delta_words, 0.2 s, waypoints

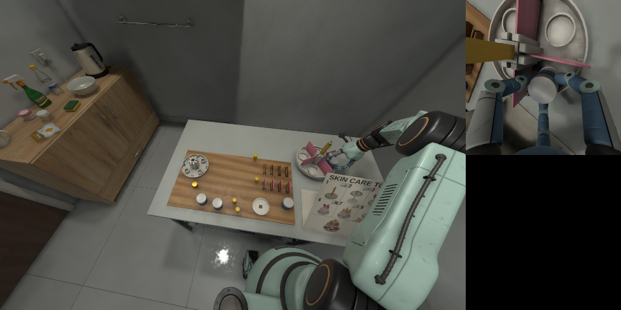R 525 694 428, -32 95 7, 95 32 -4, 42, tips 0 -28 146, 25 14 147, -26 15 146. Base. Camera 1559, 0 83 56, 100 0 0

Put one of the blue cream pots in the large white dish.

R up 1 tipaway 0 close 15t500510497i485492494m515492494 B500500500
